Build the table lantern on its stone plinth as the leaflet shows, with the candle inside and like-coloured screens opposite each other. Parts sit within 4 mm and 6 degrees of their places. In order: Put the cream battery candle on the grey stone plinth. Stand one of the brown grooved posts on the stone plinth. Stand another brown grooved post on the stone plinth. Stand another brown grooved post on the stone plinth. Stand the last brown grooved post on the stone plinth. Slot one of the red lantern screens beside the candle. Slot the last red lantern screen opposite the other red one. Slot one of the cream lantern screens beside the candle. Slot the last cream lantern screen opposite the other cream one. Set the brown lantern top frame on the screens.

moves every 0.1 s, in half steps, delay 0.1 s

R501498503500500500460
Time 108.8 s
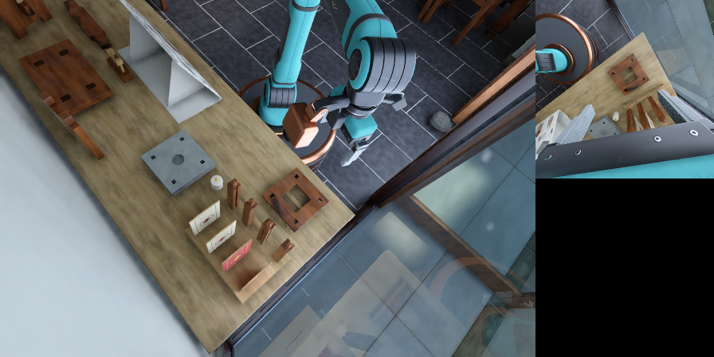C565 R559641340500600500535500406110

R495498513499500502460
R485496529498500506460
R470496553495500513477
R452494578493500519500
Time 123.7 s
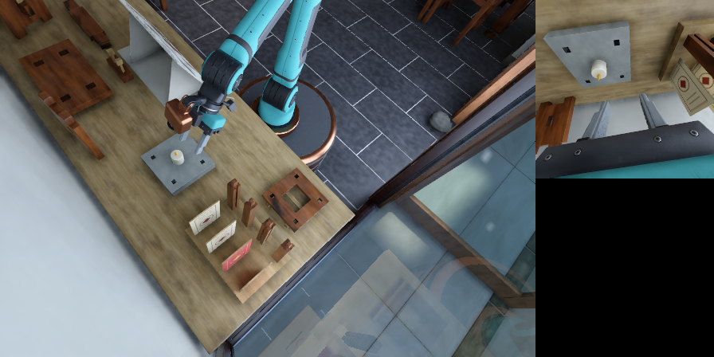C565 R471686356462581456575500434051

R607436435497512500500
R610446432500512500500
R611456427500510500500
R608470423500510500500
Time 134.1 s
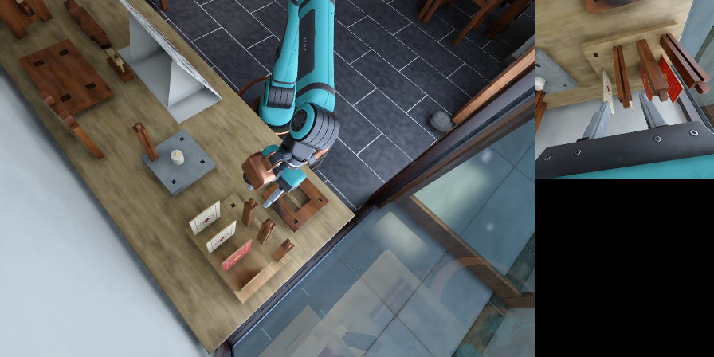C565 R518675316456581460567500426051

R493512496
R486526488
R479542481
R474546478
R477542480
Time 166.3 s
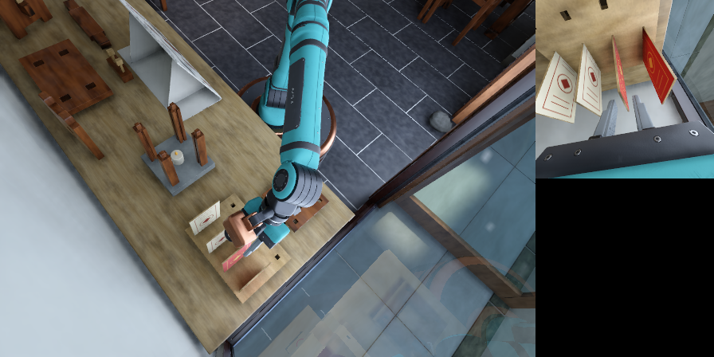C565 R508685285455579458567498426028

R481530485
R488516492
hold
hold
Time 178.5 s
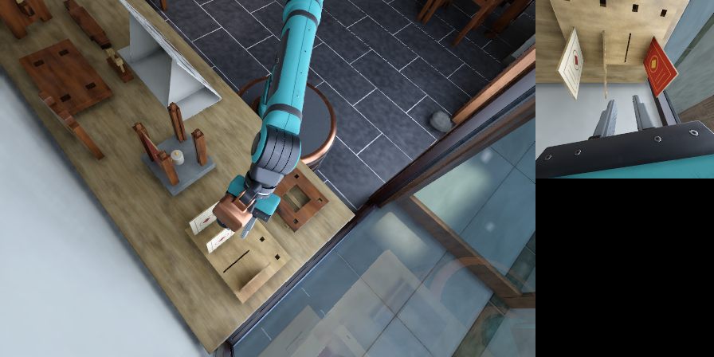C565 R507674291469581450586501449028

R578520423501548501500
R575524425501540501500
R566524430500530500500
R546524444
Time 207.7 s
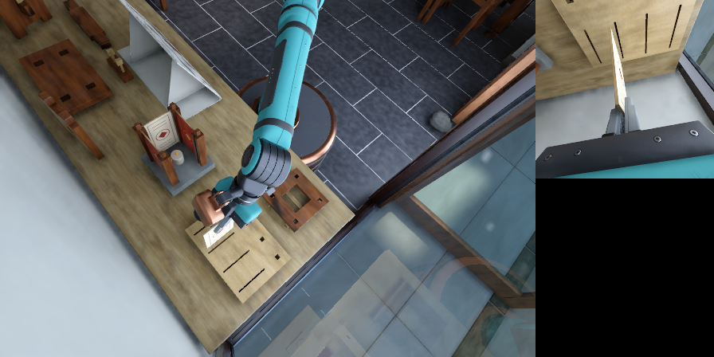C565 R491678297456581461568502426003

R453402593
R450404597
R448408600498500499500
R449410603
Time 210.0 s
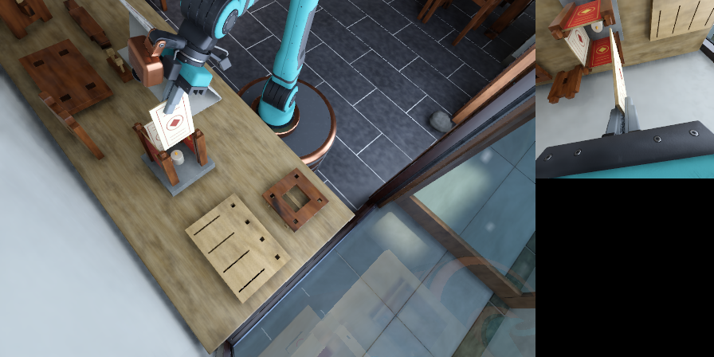C565 R463638350457581460568500427003

R501510503
R501510503
R501510503
R502510504
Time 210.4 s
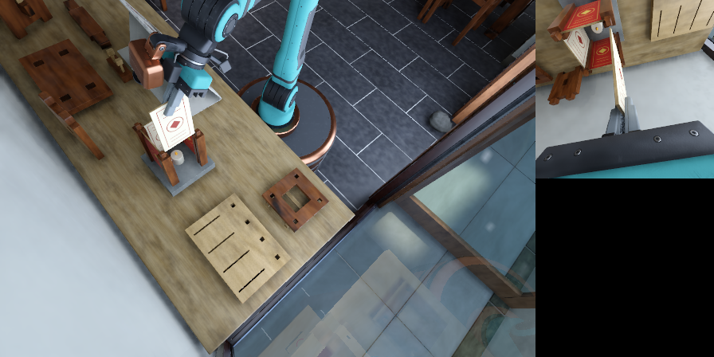C565 R462640350457581461568500426003

R502510504
R502510504
R501512503
R501512503
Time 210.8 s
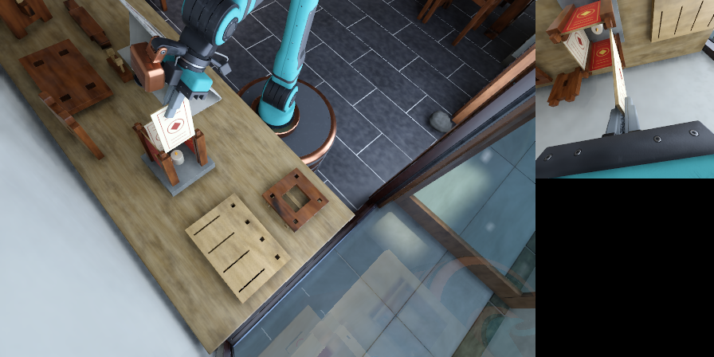C565 R463642350457581461568500426003

R501512503
R501510503
R501508503
hold
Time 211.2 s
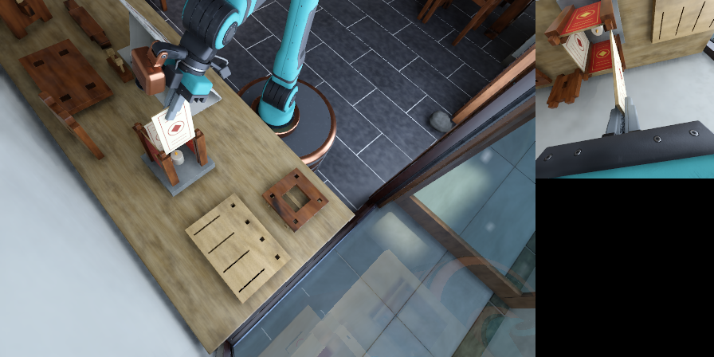C565 R462644350457581461568500426003

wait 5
R502496504
hold
hold
R502512504
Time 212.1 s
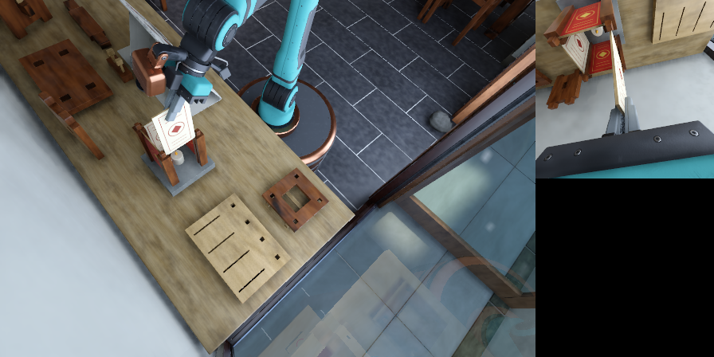C565 R462645350457581461568500426003

R502528504
R502552504
R501572503
R501588503
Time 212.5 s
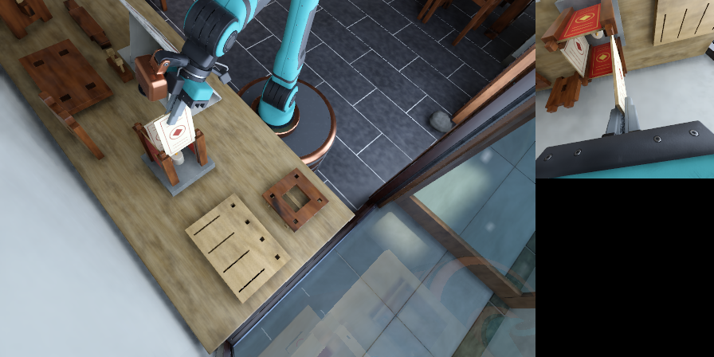C565 R462650350457581461568500426003

R501596503
R502600504
R502600504
R502596504
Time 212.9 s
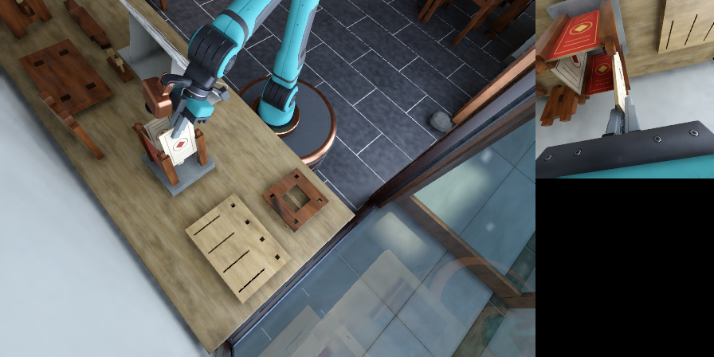C565 R462665350457581461568500426003

R502590504
R502576504
R503564502
R503548502
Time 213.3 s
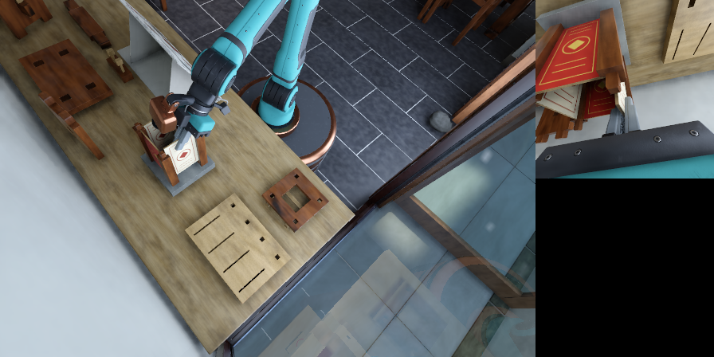C565 R462679351457581460568500426003

R503536502
R501520503
hold
R501502503
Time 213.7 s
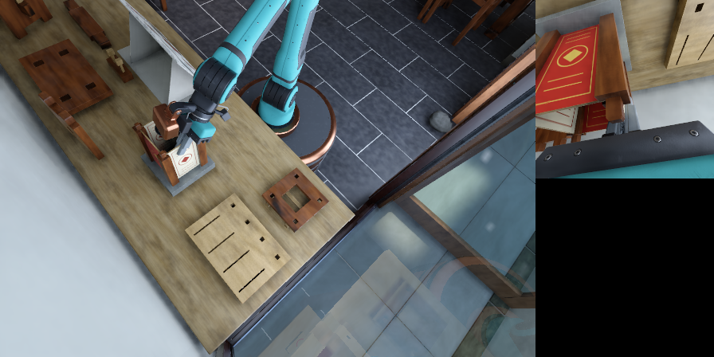C565 R463685351457581461568500426003

hold
hold
R501498503500500500525
hold
hold
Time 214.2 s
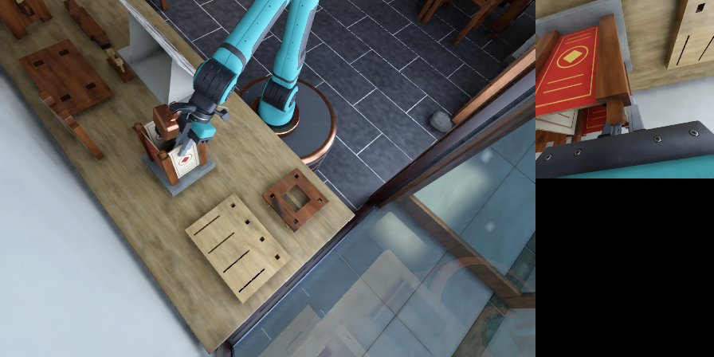C565 R462686351457581461568500426022

hold
hold
hold
R505478503
R507458507
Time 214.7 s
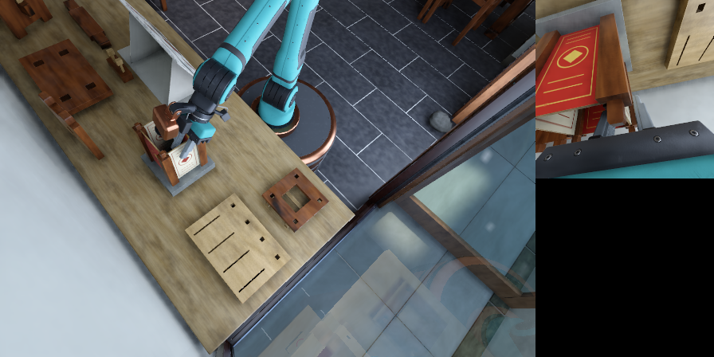C565 R462686351457581461568500426028

R512436511
R519426511500500500540
R539428502
R565440488
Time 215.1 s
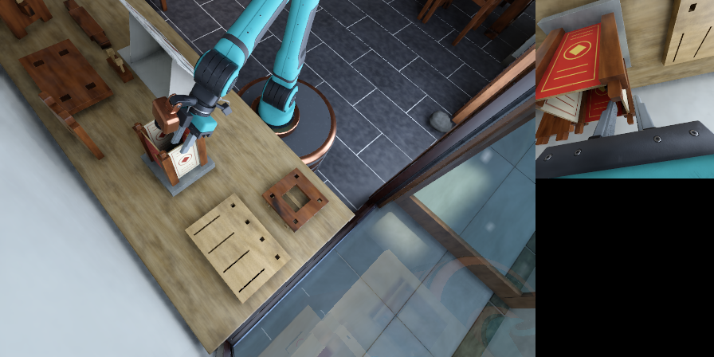C565 R464678352457581461568500426038

R598458479
R621476473
R640494473
R647510478498500499500
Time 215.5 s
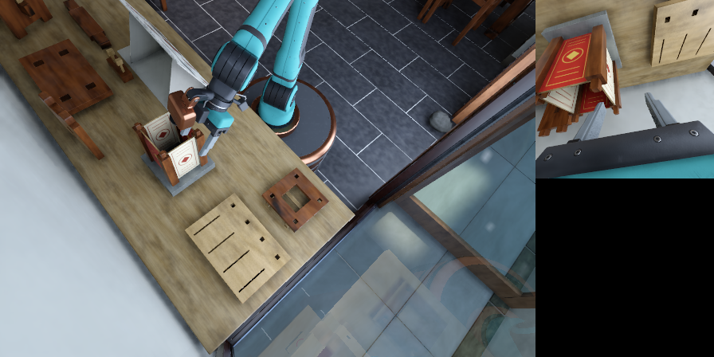C565 R476671349457581461568500426068

R648526483
R645540488498500499500
R643552494
R639562500
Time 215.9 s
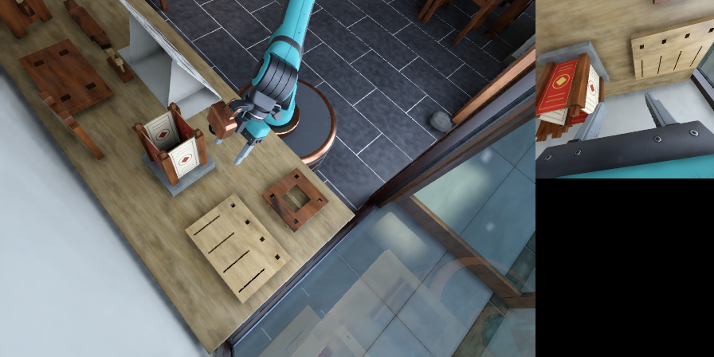C565 R499674345457581461567500426068

R635572505
R630580509
R625588513500500500500
R620594517
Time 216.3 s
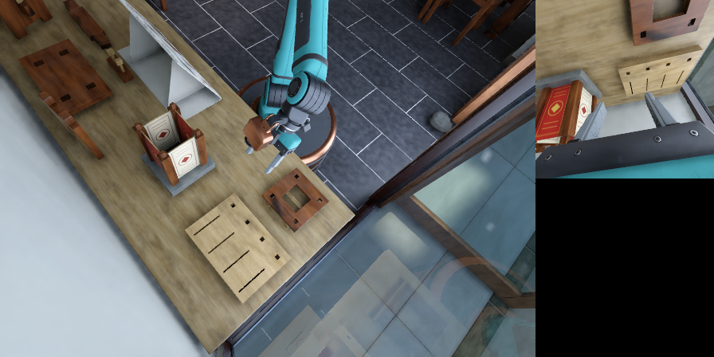C565 R518683345456581460567500426068

R614602520
R607606522
R591604521
R573594519499500497500
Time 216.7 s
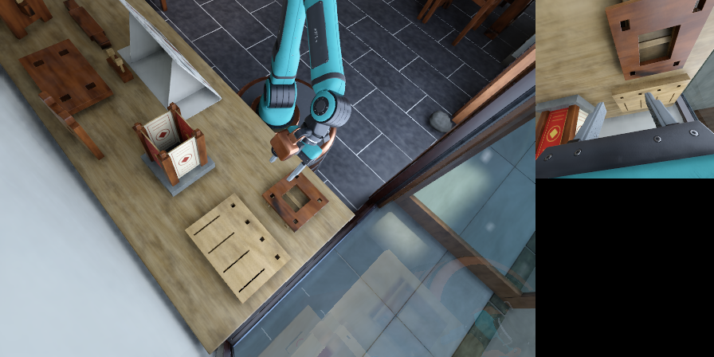C565 R538700348456580460567501426068

R547576512
R524556506
R511532502
hold
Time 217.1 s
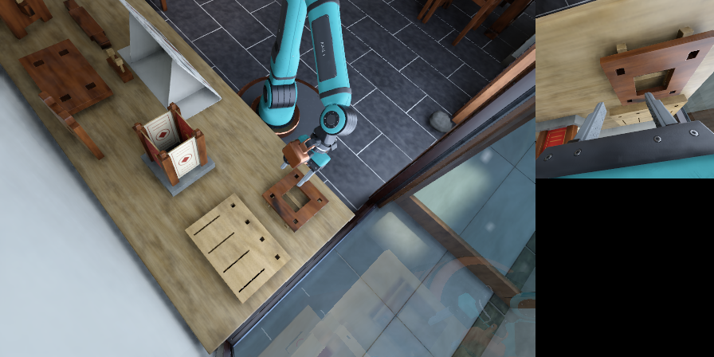C565 R547713349456581460567500426068

hold
hold
hold
R493512496
R486526488
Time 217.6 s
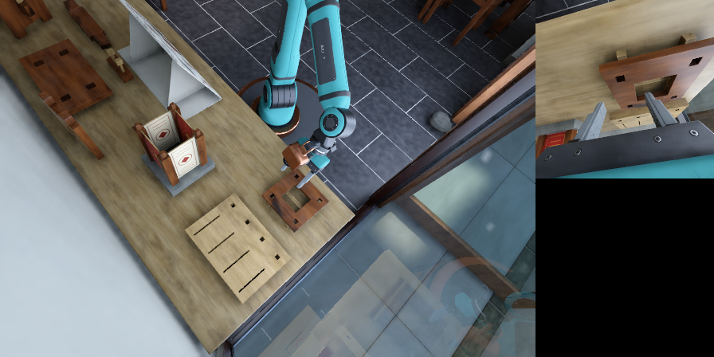C565 R548715349457581460567500426068

R477542480
R474548478
R477542480
R481532485
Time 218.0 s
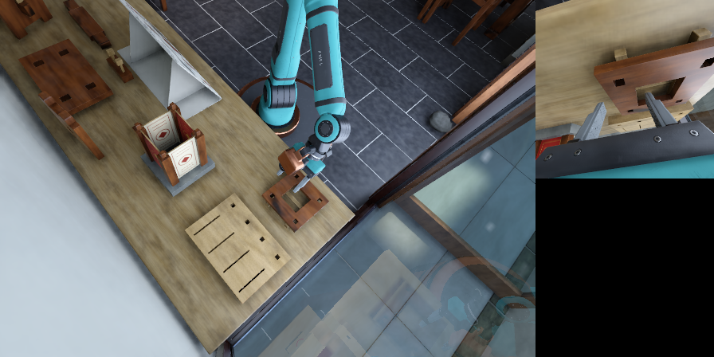C565 R545721346457581460567500426068

R488518492
hold
hold
R502498501500500500460
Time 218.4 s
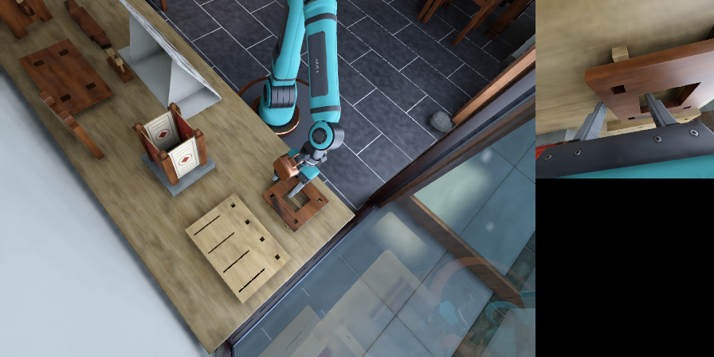C565 R542725344457581461567500426068

R502498501500500500460
R502498501500500500460
R502498501500500500490
R501498503500500500490
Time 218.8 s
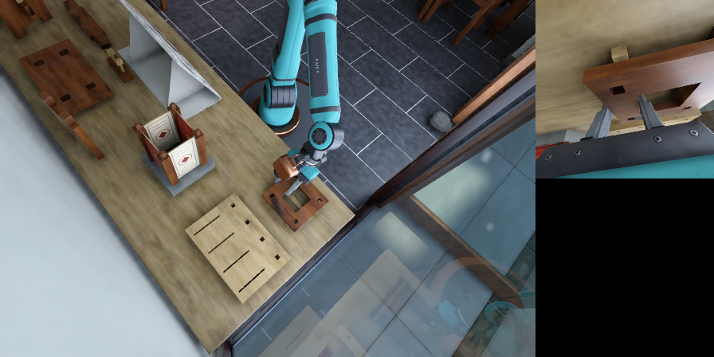C565 R542725344457581461567500426044

R501498503500500500490
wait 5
R502482501
R499462502
R488432504
R473410511
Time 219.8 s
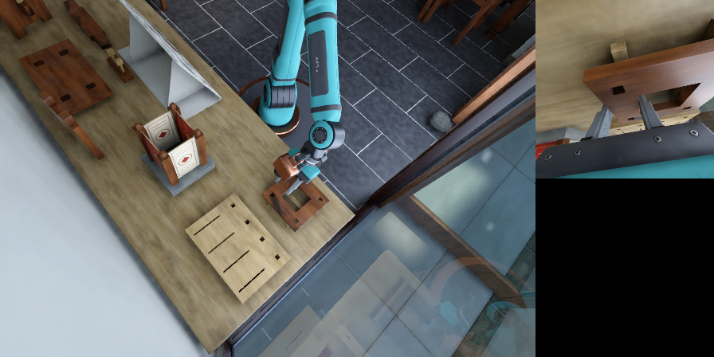C565 R542722344457581461567500426044

R450392518
R431384522
R415384528
R404386530
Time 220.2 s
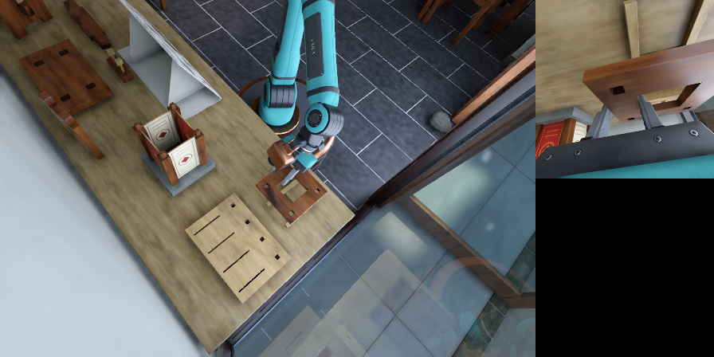C565 R534707346457581461567500426044

R397392533499500502500
R393396535
R389402534
R385408536
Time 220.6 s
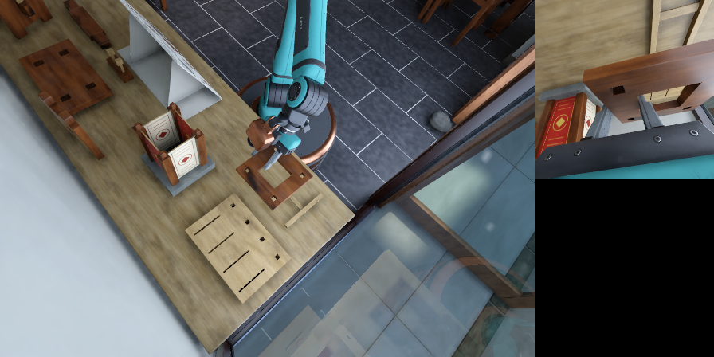C565 R518690351457581461567500426044

R379414537499500502500
R375420540
R372426540499498502500
R370432540
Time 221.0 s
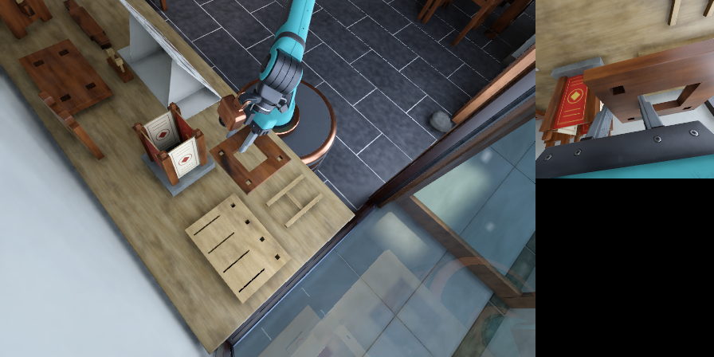C565 R499677357457581460568500426044

R366442542
R363448542
R360460542
R357468543
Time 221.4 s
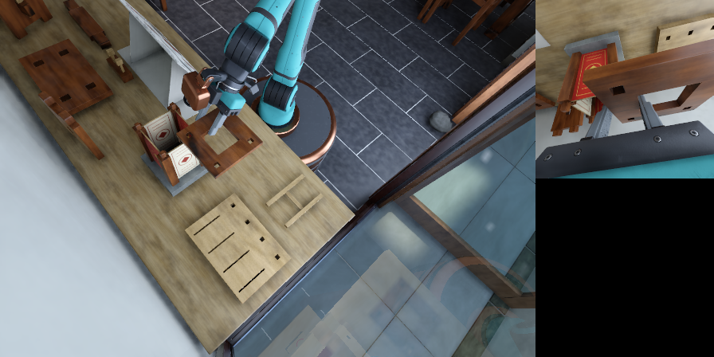C565 R478669363458581460568499427044

R357482543
R360494542
R375510538
R397522534
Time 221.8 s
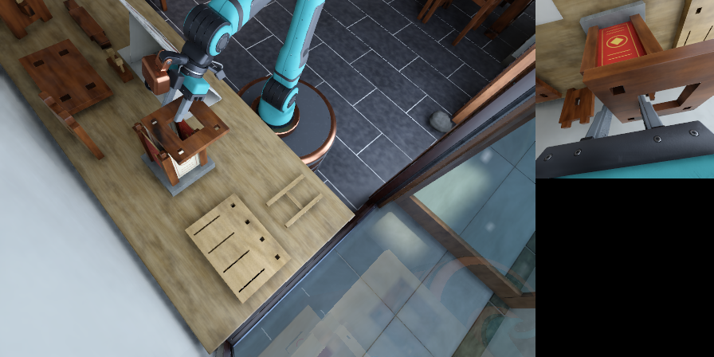C565 R456666369458581460569499427044

R431530523
R462532513
R486524507
hold
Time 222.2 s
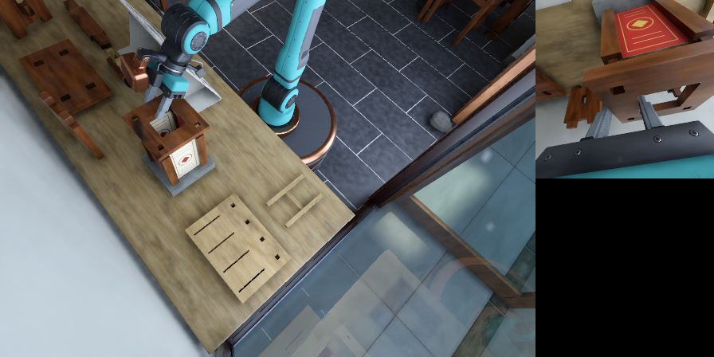C565 R445670372457581460568500427044

hold
hold
R502498501
hold
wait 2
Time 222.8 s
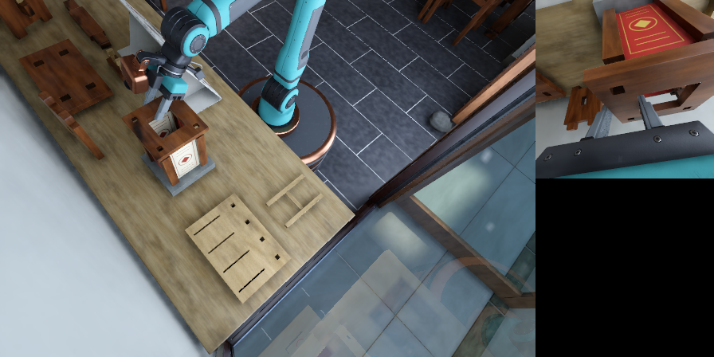C565 R444672373457581460568500427044

hold
R503496499
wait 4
R502498501
R502500501
R502504501
